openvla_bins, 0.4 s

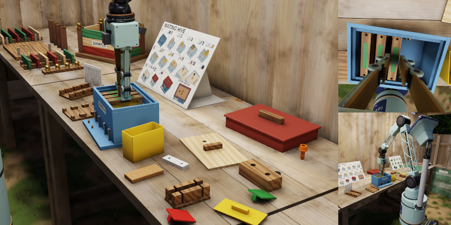R -152 -69 1527, 0 93 37, 39 33 -86, 26. Base. Camera 634, 0 -93 -37

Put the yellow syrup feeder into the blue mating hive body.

146 125 72 128 108 121 26 128 128 128
